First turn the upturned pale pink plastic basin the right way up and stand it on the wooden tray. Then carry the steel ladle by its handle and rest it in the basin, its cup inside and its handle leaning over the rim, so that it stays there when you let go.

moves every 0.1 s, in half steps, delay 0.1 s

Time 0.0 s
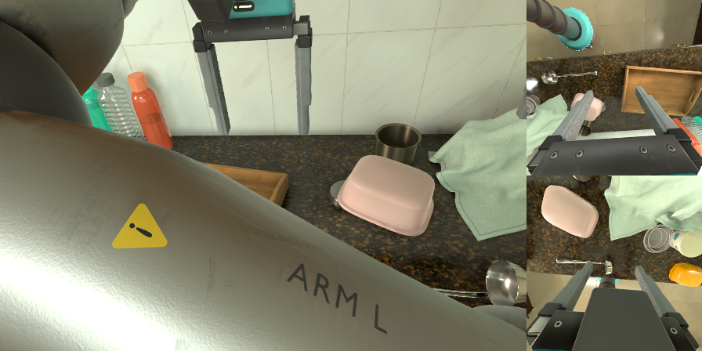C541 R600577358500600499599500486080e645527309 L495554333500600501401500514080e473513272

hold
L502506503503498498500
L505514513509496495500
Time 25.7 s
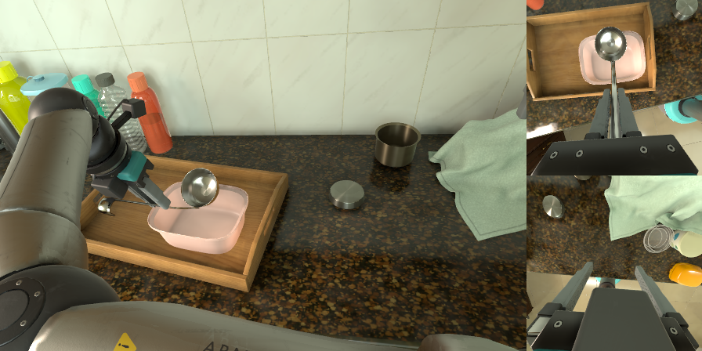C541 R600577358500600499599500486080e645527309 L444603355511594533595500469014e462548273

L500544496
L500548496503498498500
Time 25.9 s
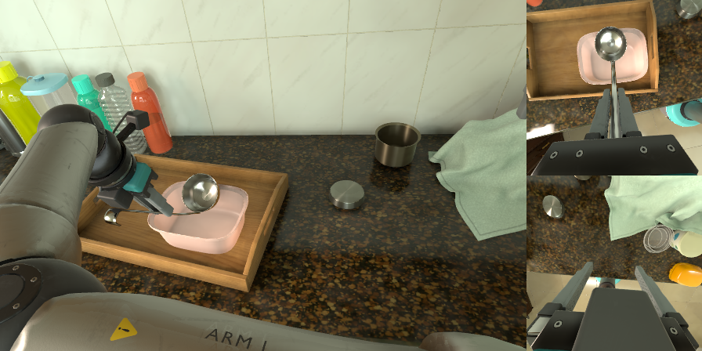C541 R600577358500600499599500486080e645527309 L444607355510593535596500471014e462545272

L500548496503498498500
L498540497503498498500
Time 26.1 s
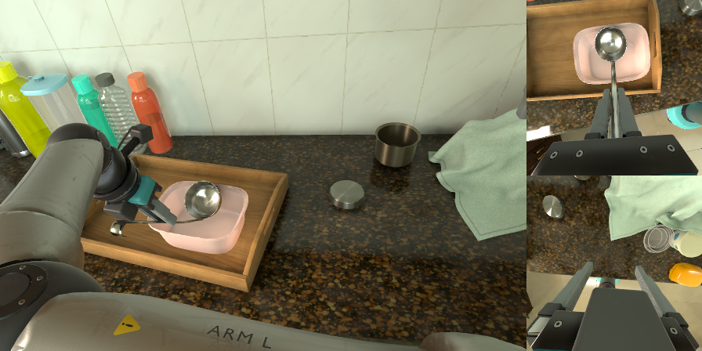C541 R600577358500600499599500486080e645527309 L444613355511593536596500471014e462545271

L501532497502498499500
L500528500
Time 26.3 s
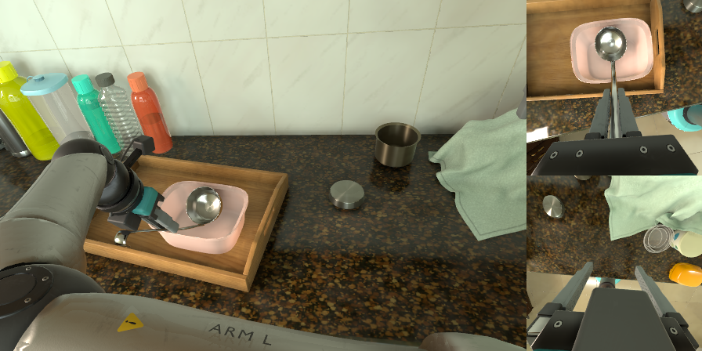C541 R600577358500600499599500486080e645527309 L444617354511592537596500472014e462546271

L500522500
L500516500
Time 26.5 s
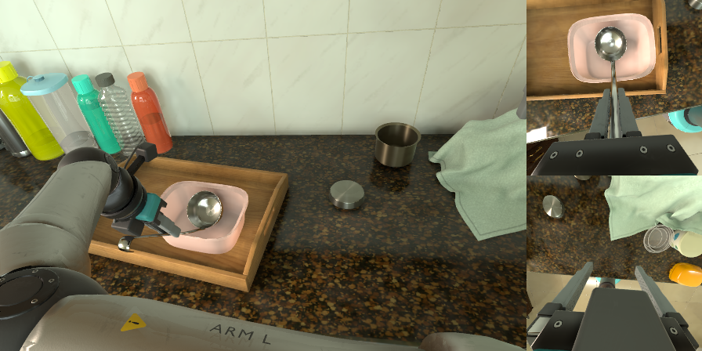C541 R600577358500600499599500486080e645527309 L444620354511592537596500473014e462547272

L499510498
L501512497500500500500
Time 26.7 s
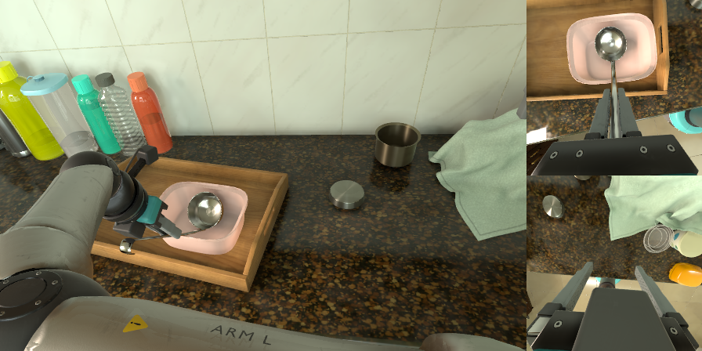C541 R600577358500600499599500486080e645527309 L444621354511592537596500473014e462548272

hold
hold
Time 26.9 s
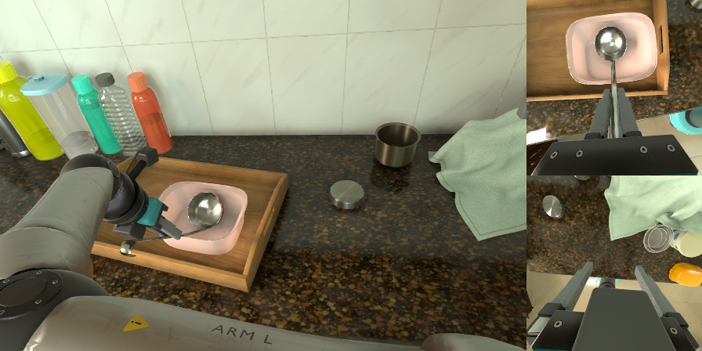C541 R600577358500600500599500486080e645527309 L444621354511592538596500473014e462548272

hold
L498500501500500500500
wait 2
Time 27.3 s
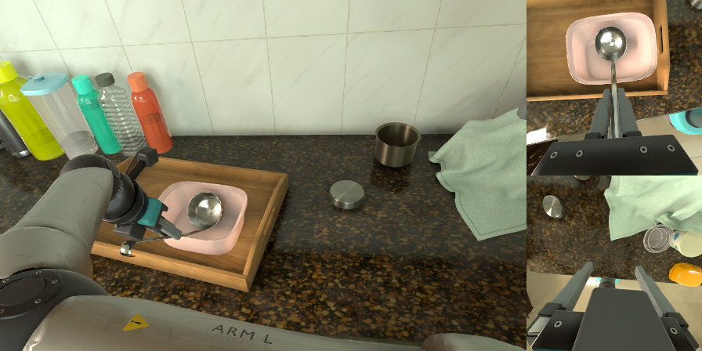C541 R600577358500600499599500486080e645527309 L444621354511592538596500473014e462548271

hold
L500500500502500499505
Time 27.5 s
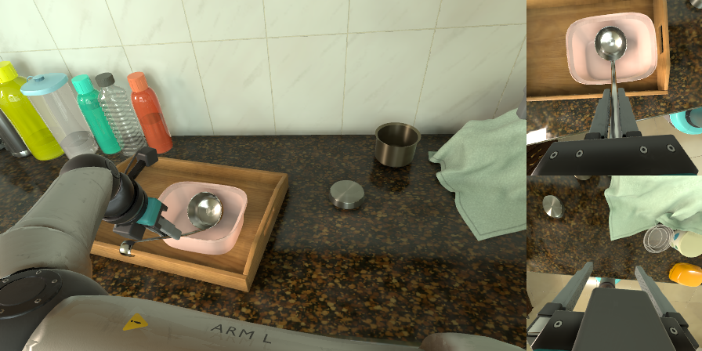C541 R600577358500600499599500486080e645527309 L444621354511592538596500473014e462548272

hold
L501502502500500500518
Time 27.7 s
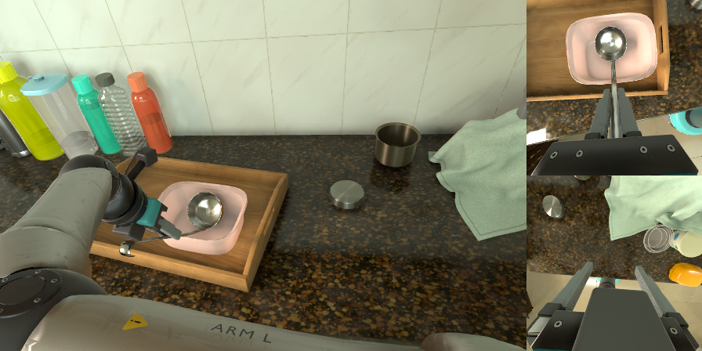C541 R600577358500600499599500486080e645527309 L444621354511592538596500473014e462548271

hold
hold
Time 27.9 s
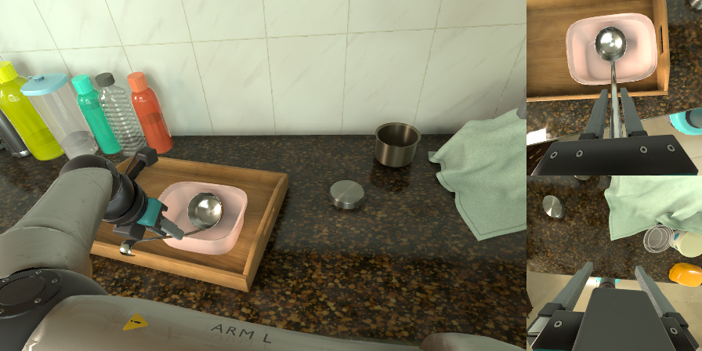C541 R600577358500600499599500486080e645527309 L444622354511592538596500473027e462548271

hold
L500500500500500500508
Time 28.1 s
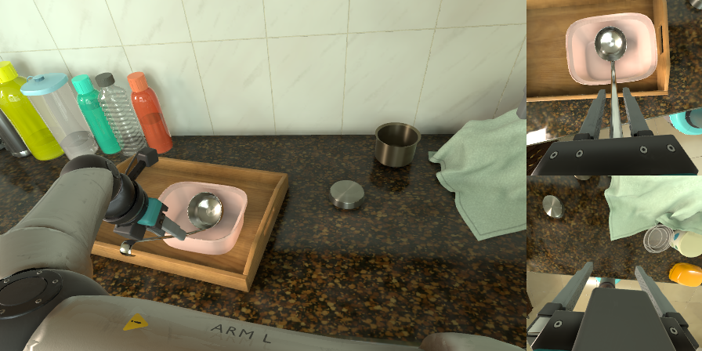C541 R600577358500600499599500486080e645527309 L444622354511592538596500473032e462548272

L500500500498500501500
L501502502
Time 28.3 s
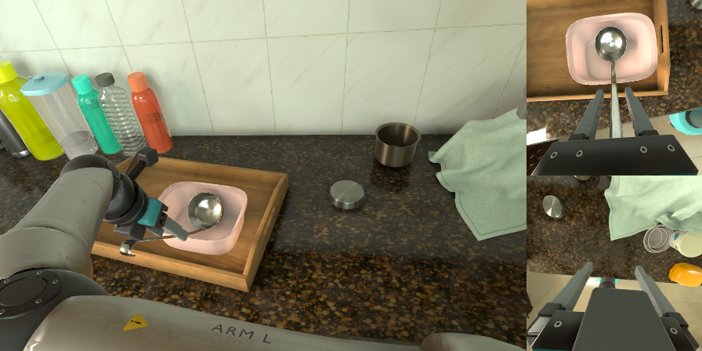C541 R600577358500600499599500486080e645527309 L444622354511592538596500473040e462548272

L503494510
L506484518
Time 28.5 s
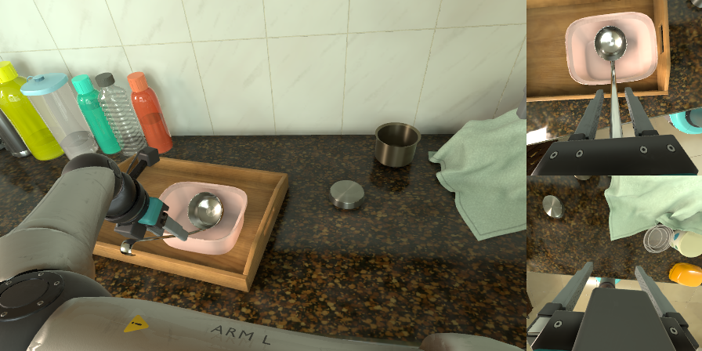C541 R600577358500600499599500486080e645527309 L444622355511592537596500473040e462549272

L508472525
L509462532500500500509
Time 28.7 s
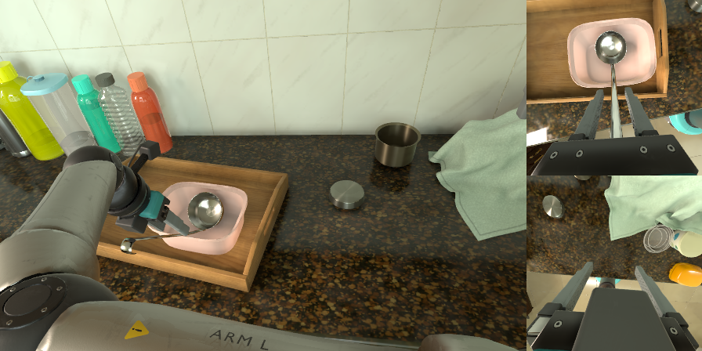C541 R600577358500600499599500486080e645527309 L445619357511592537596500473040e462550272

L512450525
L516438511498500501522
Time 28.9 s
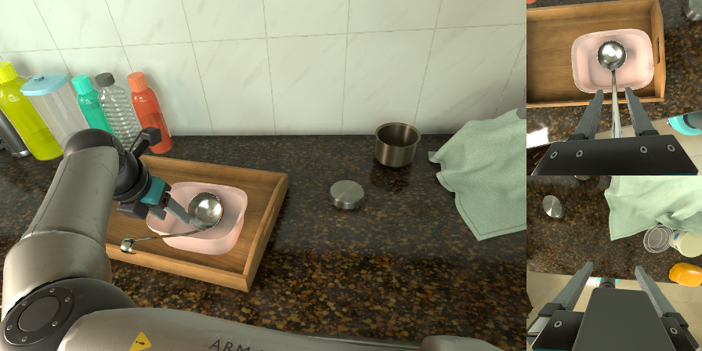C541 R600577358500600499599500486080e645527309 L446615360511592537596500473045e463555274

L519424496
L519414484500500500517
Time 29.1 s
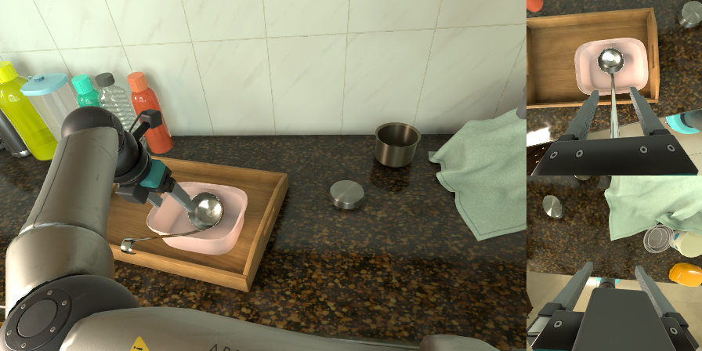C541 R600577358500600499599500486080e645527309 L448607361511592537596500473062e463555275

L520410479
L520414479500500500509
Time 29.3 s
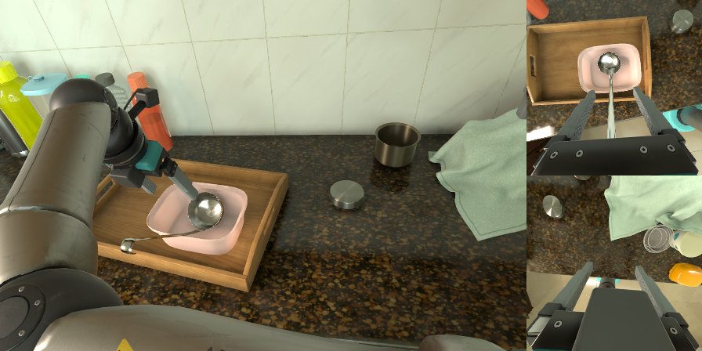C541 R600577358500600499599500486080e645527309 L450597359510592537596500473075e462550273

L518430483
L512452488
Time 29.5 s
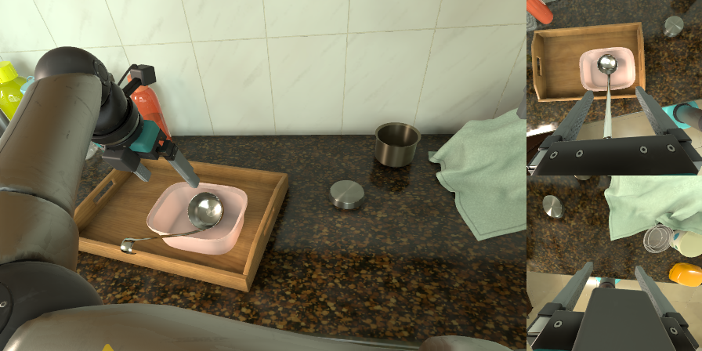C541 R600577358500600499599500486080e645527309 L452588357510592537596501473080e462544270

L506474494
hold
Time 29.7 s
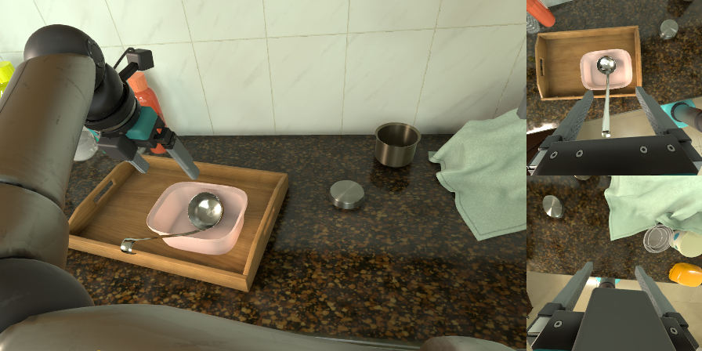C541 R600577358500600499599500486080e645527309 L453584355510592537596500473080e462541269

hold
hold
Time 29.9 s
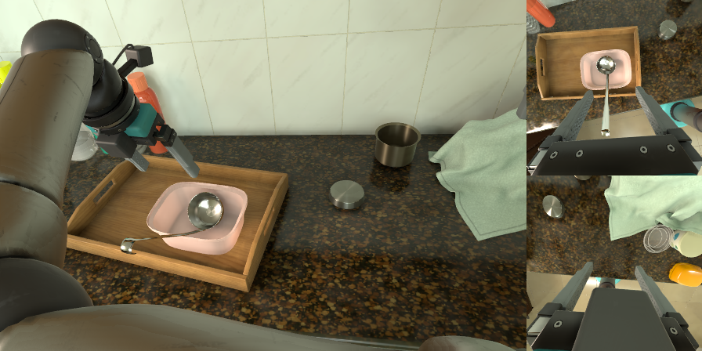C541 R600577358500600499599500486080e645527309 L454583355510592537596500473080e462541269

hold
hold
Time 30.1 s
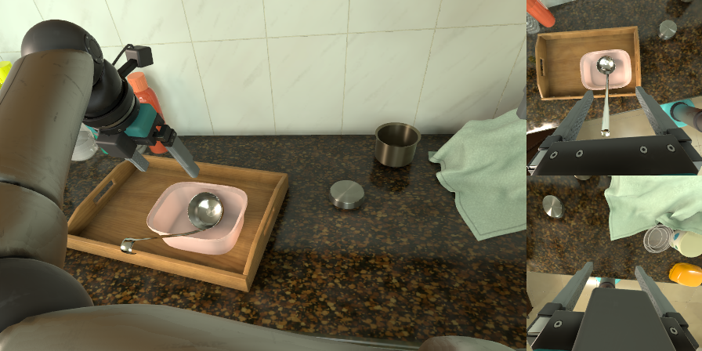C541 R600577358500600499599500486080e645527309 L454583355510592537596500473080e462541269

hold
hold
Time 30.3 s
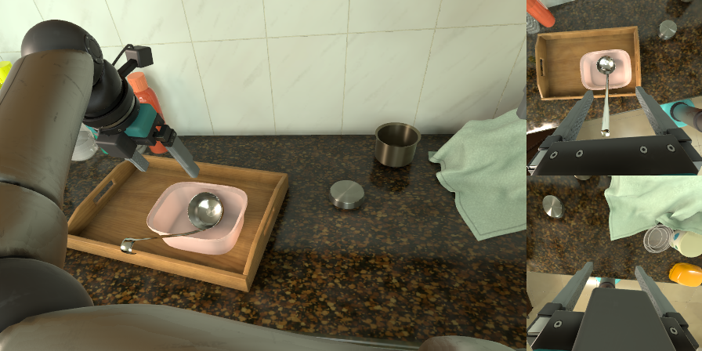C541 R600577358500600499599500486080e645527309 L454583355510592537596500473080e462541269

hold
hold
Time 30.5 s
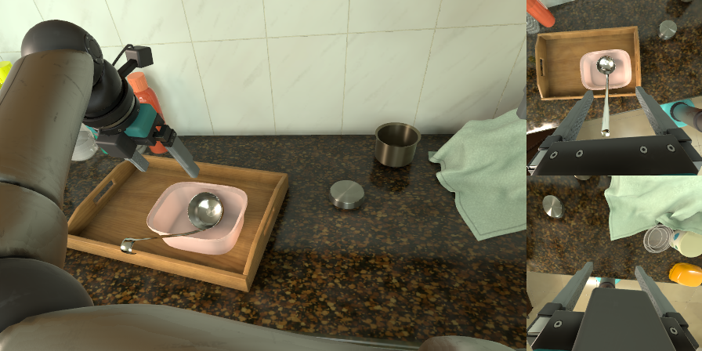C541 R600577358500600499599500486080e645527309 L454583355510592537596500473080e462541269

done
